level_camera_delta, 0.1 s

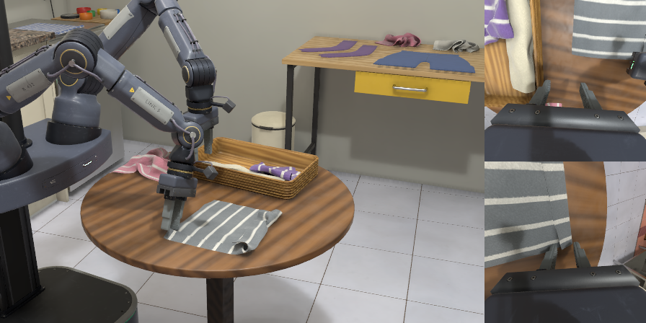R -174 706 1274, -19 91 -38, -41 -42 -81, 32. L -111 609 1497, 0 100 -1, -50 -1 -87, 58. Camera 731, 0 39 92, 100 0 0

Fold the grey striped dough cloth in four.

R499500498 L500500500
